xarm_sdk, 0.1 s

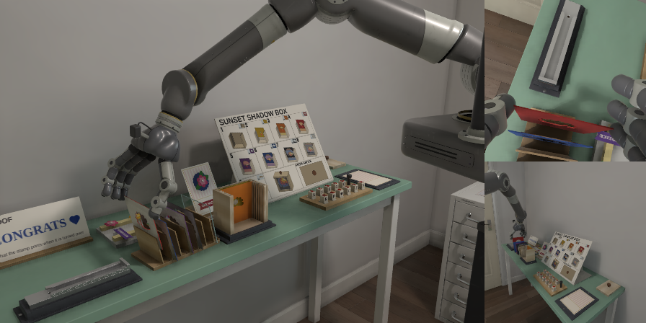R 327 757 168, -16 51 -85, 85 50 13, 103, tips 0 -68 176, 30 58 178, 0 58 178, -30 66 177. Camera -643 906 538, 88 -38 -29, -39 -92 -1
arm.set_servo_cartesian([327.4, 756.6, 167.7, 171.0, -31.1, 125.1])
arm.set_gripper_position(575)
arm.move_thumb(0.0, -68.0, 175.8)
arm.move_index(30.3, 58.4, 178.2)
arm.move_middle(0.0, 58.3, 178.2)
arm.move_ring(-30.3, 65.5, 177.4)

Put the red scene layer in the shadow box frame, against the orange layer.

arm.set_servo_cartesian([324.9, 763.5, 217.4, 171.0, -31.1, 124.6])
arm.set_gripper_position(488)
arm.move_thumb(0.0, -62.6, 176.1)
arm.move_index(30.3, 57.8, 178.3)
arm.move_middle(0.0, 57.7, 178.2)
arm.move_ring(-30.3, 57.8, 177.7)
